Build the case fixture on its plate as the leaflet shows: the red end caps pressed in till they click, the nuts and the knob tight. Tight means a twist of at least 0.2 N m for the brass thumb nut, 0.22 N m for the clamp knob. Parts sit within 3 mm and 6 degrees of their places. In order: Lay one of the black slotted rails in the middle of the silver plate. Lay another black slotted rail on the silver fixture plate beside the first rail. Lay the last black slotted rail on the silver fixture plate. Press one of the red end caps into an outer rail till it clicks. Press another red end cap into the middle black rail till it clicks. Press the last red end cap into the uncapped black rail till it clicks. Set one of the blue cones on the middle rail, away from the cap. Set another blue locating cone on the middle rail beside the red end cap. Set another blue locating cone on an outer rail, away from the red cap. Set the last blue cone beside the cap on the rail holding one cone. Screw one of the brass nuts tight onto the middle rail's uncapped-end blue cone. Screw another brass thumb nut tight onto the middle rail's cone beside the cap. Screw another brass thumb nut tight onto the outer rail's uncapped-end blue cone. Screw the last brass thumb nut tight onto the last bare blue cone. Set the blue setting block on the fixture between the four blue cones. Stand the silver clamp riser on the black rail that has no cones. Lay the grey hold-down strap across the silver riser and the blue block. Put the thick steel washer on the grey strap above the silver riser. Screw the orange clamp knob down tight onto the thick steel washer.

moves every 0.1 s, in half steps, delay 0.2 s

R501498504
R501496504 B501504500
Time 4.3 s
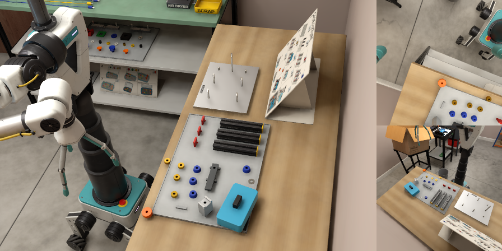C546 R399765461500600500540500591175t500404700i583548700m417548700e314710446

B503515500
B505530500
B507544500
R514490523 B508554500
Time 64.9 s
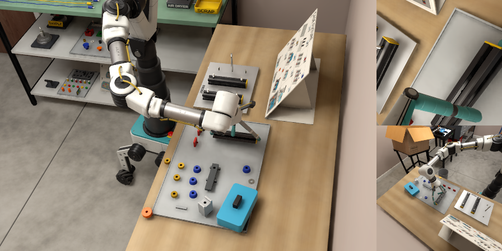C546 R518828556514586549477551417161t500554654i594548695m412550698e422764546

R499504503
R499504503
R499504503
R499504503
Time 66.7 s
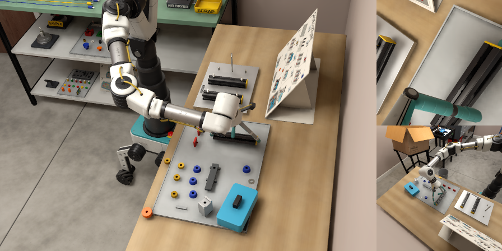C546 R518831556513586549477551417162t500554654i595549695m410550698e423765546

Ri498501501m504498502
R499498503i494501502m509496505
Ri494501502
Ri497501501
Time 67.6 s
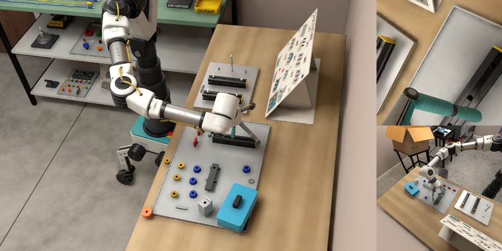C546 R518831556514586549477551417170t500554654i596554694m404555694e422765546

R497458499488500502500
R498456507477500506500
R501456515465500510500
R505456520458500513500
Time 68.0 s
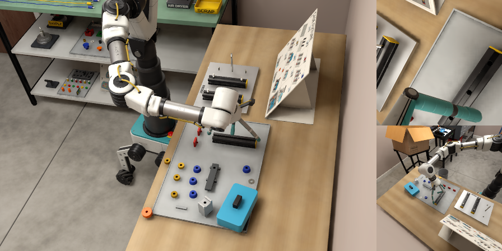C546 R518825554513588546477548415170t500554654i596554694m404555694e422763546

R505456521452500515500
R505458521452500515500
R505460520456500513500
R503468516465500510500
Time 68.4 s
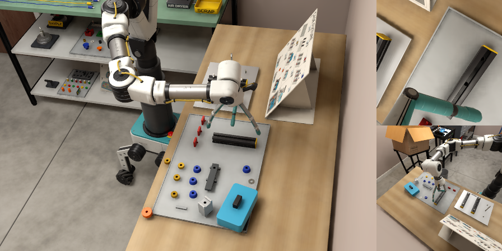C546 R518819556506597522474523406170t500554654i596554694m404555694e424757545

R501476510475500507500
R498486507484500503500
hold
hold
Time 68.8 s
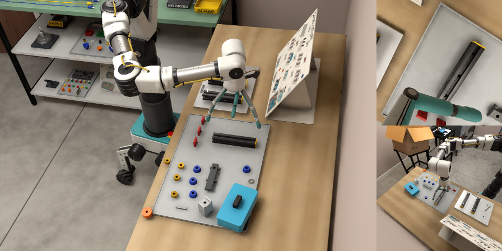C546 R519814556501600502473502404170t500554654i596554694m404555694e429752546

R499498503
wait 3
R499498504
hold
R498498505
hold
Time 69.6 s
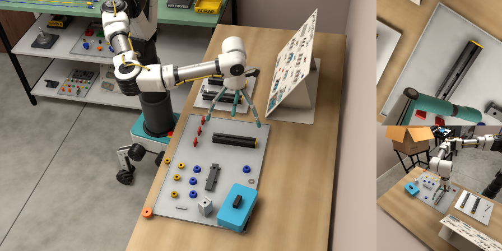C546 R518814556501600500473500404170t500554654i596554694m404555694e430751546

hold
R499498503
hold
Rt500447536i452473505m548472505
Rt500391545i457476505m543475505
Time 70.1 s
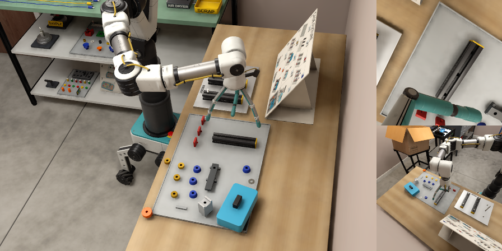C546 R518814556501600500473500404170t500554654i596554694m404555694e430751546

Rt500400537i471484502m529484502
Rt500440510i504502499m496502499
Rt500465500i513508500m487508500
Rt500471499i515509500m485508500
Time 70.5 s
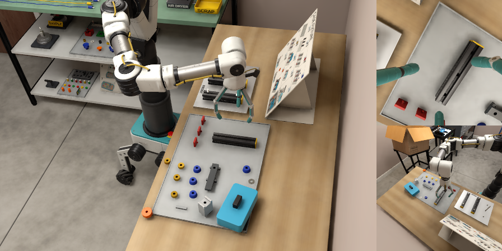C546 R518814556501600500473500404105t500450700i555532699m445532700e430751546

Rt500473499i515509500m485509500
Rt500481499i515509500m485509500
Rt500486500i512507500m488507500
hold
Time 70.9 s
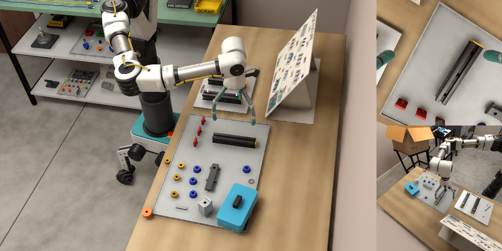C546 R518814556501600500473500404159t500414700i574543700m426543700e430751546

hold
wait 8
Rt500506500i495497500m505497500
R497498499t500512500i490494500m510494500
R497498497i490494500m510494500
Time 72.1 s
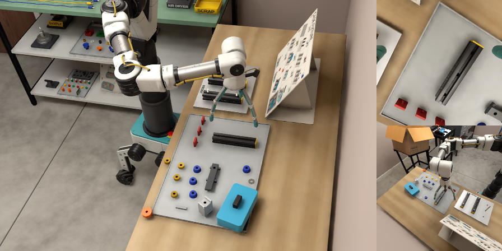C546 R518814556501600500473500404175t500403700i584548700m417548700e430751546

R495498493t500510499i491495499m509495499
R497498491501498502500t500511500i491495500m509495500
R496498489t500511500i490494500m509494500
R496498489t500512500i490494500m510494500
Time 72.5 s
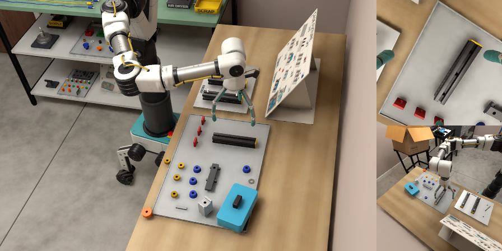C546 R518814555501600500473500404150t500418700i570541700m430541700e429751546

R495500487t500511500i490494500m510494500
R492500484t500511500i490494500m510495500
R493502481t500512500i490494500m510494500
R493504479t500511500i490494500m510494500
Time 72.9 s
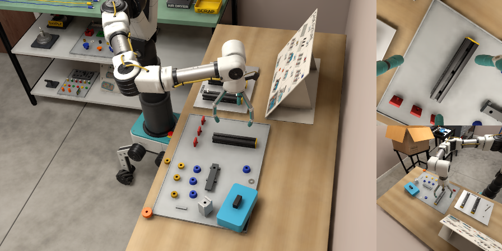C546 R517814553500600500474500403120t500434700i558533700m442533700e429751546

R493508479t500512500i490494500m510494500
R493512479t500512500i490494500m510494500
R493514479t500512500i490494500m510494500
R493516481t500512500i490494500m510494500
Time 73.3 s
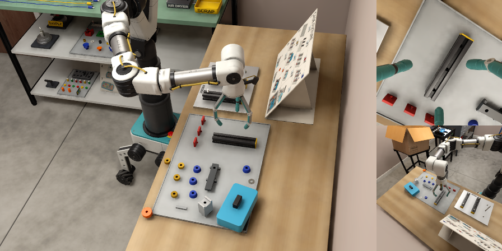C546 R516816548500600500474500403091t500448700i545526700m455526700e428752546

R494518483t500511500i490494500m511494500
R495520487t500505499i494497499m506497499
R494522489t500515497i481489496m519489496
R495520493t500501500i498499500m502499500
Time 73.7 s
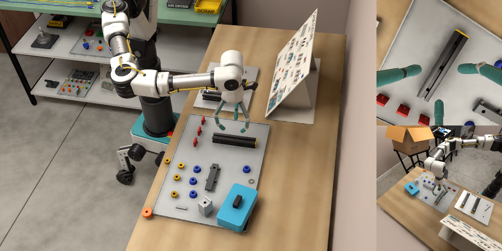C546 R515819545500600500474500403062t500464700i533519700m467519700e427753546

R497518497t500509499i490494499m510494499
R497516499t500494502i508505502m492504502
R498516501i505503501m495503501
R498514501t500494501
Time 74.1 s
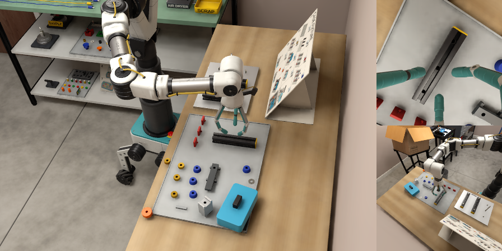C546 R515823543500600500474500403042t500471698i523513698m477513698e426754546

R499510503
R499508503
R499506503
R499504503
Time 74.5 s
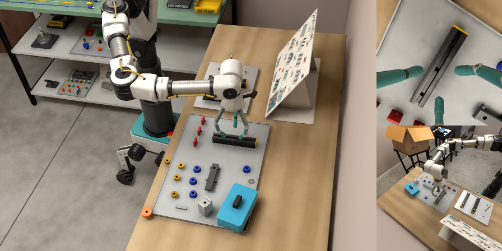C546 R515826543500600500474500403055t500466700i530517699m470517699e425755546

R499502503
hold
hold
hold
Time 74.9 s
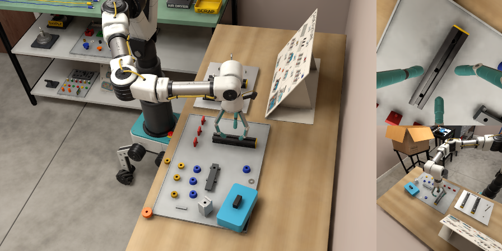C546 R515827542500600500474500403055t500466700i530517699m470517699e425756546

hold
hold
R501496502
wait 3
R499512503
R499530504
R499542504
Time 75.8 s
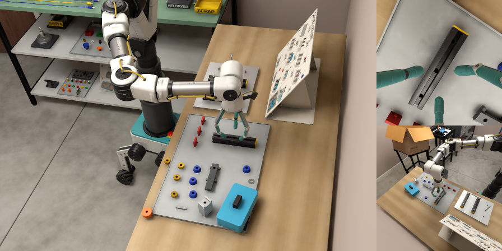C546 R515827542500600500474500403055t500466700i530517699m470517699e426756546

R499542503
R499532503
R499524503
hold
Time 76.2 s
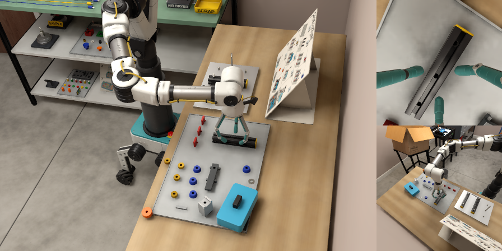C546 R515834542500600500474500403055t500466700i530517699m470517699e426758546

R499504503
hold
hold
Rt500512500i490494500m510494500
hold
